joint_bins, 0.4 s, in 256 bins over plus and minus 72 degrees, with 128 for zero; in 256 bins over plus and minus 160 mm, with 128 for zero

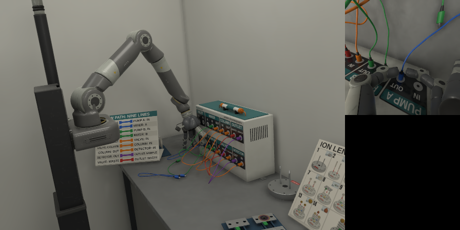R joints -19 49 -2 104 -52 32 -50, 624 74 81, 21 -31 -93, -12 93 -34, 14, tips 0 -20 158, 30 125 157, 0 17 160, -30 125 157. Torso joints 960. Base. Camera -117 -1414 689, 36 90 -25, 91 -39 -11

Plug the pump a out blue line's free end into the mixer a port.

126 123 133 130 131 132 126 22 128 129 128 128 128 128 128 128 128 128 128 128 128 128 128 128
